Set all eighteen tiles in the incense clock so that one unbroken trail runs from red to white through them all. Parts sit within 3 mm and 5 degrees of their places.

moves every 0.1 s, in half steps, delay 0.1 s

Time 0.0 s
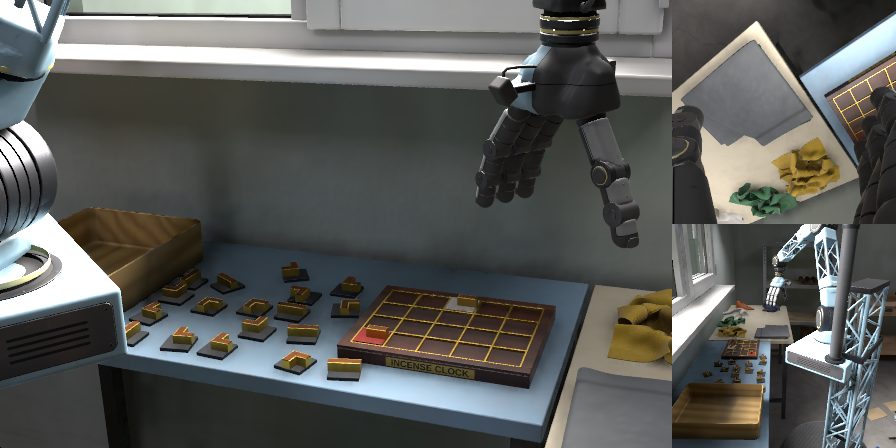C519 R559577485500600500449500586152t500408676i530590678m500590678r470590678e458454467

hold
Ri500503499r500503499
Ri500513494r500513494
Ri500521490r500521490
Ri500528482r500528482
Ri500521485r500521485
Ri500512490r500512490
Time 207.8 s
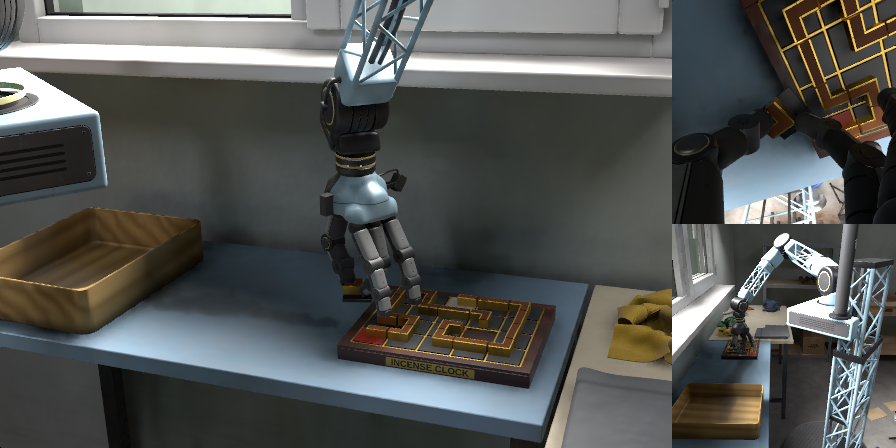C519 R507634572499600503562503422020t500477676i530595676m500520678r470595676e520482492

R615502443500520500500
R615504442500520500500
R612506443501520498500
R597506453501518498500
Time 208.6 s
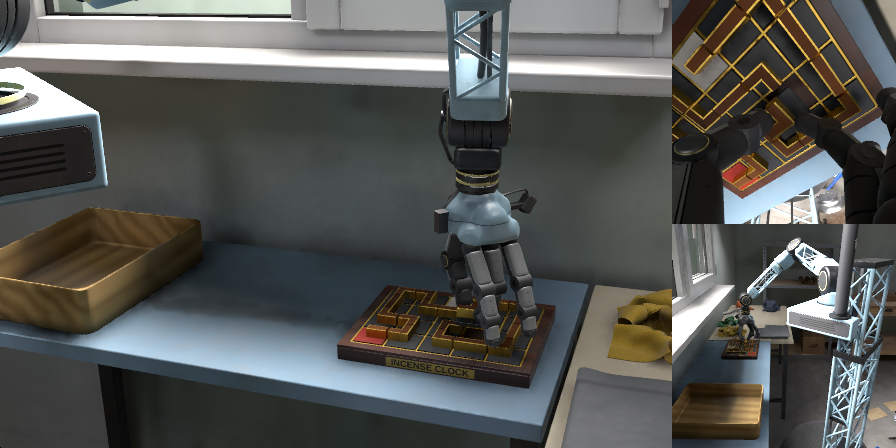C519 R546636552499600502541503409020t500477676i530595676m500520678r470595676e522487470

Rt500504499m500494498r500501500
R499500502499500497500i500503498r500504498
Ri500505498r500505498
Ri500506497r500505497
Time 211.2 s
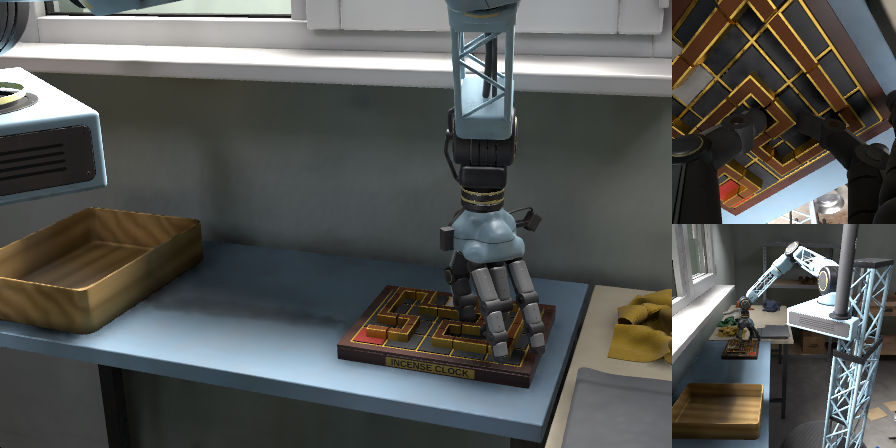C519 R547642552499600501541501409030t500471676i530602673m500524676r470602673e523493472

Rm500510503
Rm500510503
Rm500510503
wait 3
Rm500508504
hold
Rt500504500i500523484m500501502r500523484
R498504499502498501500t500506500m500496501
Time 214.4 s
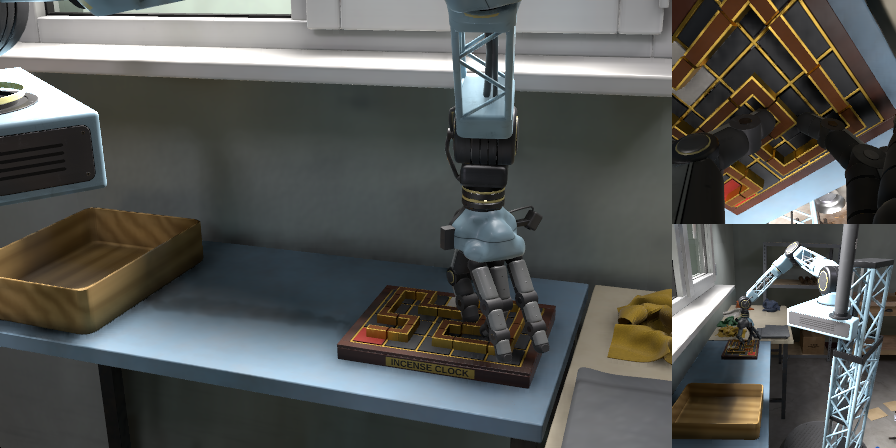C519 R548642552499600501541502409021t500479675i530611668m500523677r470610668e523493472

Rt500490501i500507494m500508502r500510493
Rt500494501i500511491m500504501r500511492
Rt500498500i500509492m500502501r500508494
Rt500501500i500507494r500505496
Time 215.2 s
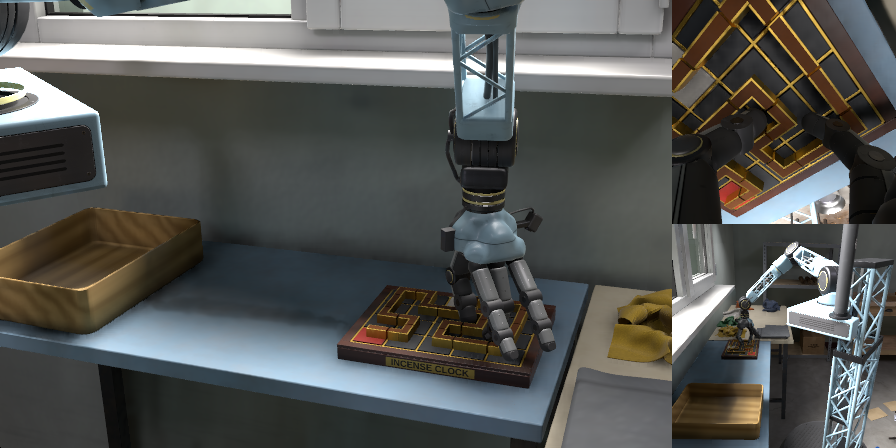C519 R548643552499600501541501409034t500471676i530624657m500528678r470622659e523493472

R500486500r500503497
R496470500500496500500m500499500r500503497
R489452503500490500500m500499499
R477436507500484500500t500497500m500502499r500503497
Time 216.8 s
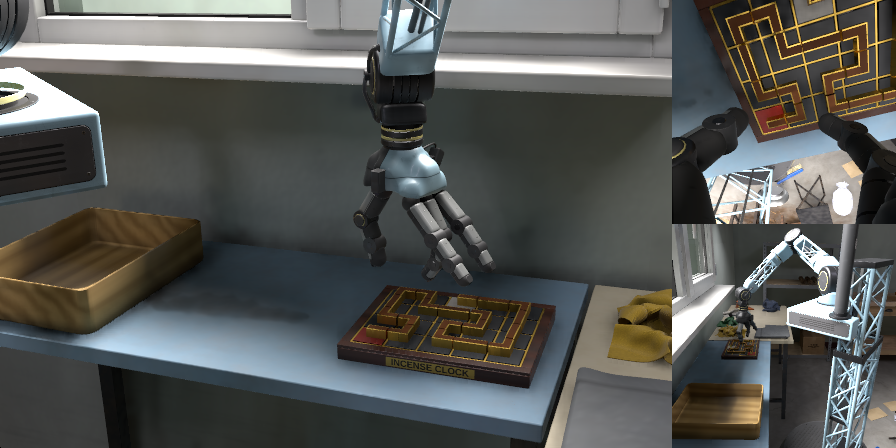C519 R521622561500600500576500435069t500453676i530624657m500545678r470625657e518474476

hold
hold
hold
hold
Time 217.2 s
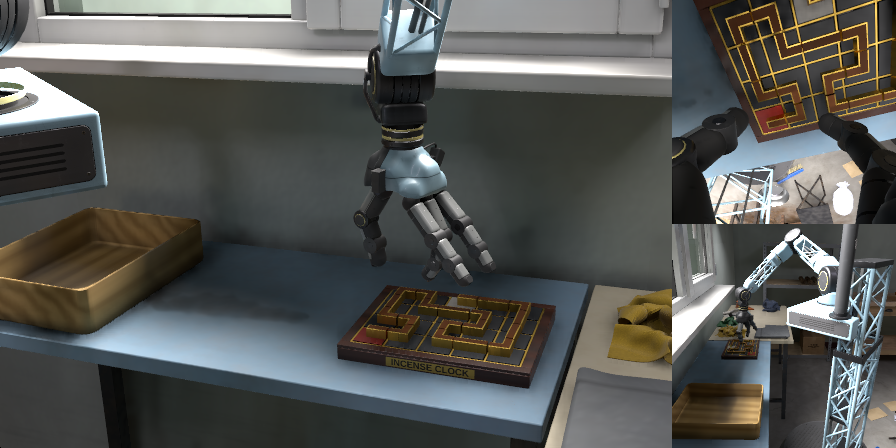C519 R521622561500600500576500435069t500453676i530624657m500545678r470625657e518474476

hold
hold
hold
hold
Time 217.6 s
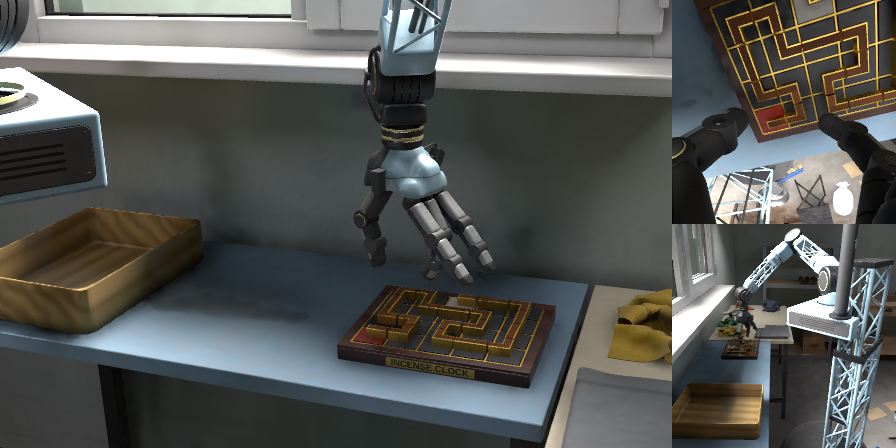C519 R521622561500600500576500435069t500453676i530624657m500545678r470625657e518474476

done
